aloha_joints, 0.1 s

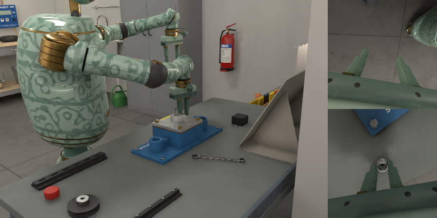R joints 79 -10 -88 64 -142 105 100, 460 106 31, 0 0 -100, -87 -50 0, 22. L joints 89 80 -70 103 137 -128 18, 420 462 212, 0 0 -100, -77 -63 0, 60. Torso joints 330. Base. Camera 415 -1245 491, -3 95 -31, 100 2 -4
[1.557, 1.389, -1.217, 1.790, 2.396, -2.242, 0.317, 0.55, 1.372, -0.166, -1.528, 1.119, -2.482, 1.840, 1.753, 0.20, 0.330, 0.000, 0.000, 0.000]

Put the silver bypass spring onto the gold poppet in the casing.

[1.558, 1.389, -1.217, 1.790, 2.396, -2.242, 0.317, 0.55, 1.380, -0.164, -1.526, 1.127, -2.479, 1.847, 1.755, 0.13, 0.330, 0.000, 0.000, 0.000]
